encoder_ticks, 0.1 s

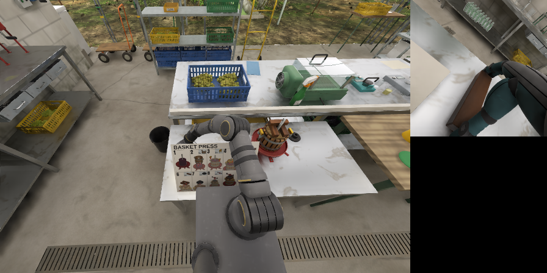R joints -5 72 26 77 25 32 -94, 453 288 16, -12 0 -99, 2 100 0, 81, tips 13 -23 97, 18 97 100, 3 95 103. Torso joints 586. Base. Camera 12 156 808, 58 -2 -82, -4 -100 0
1992,2865,2343,2920,2328,2416,974,81,13,-23,97,18,97,100,3,95,103,586,0,0,2048

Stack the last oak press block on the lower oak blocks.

1992,2865,2342,2920,2327,2416,974,81,13,-4,104,17,83,105,3,87,104,586,0,0,2048
